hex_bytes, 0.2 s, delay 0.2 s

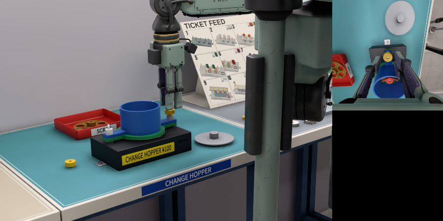R -5 356 1333, 0 100 1, 52 0 -85, 35. Base. Camera 479, -1 28 96, 100 3 0

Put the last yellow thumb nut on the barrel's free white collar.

62373D71D80A7FA2C9B46800800800
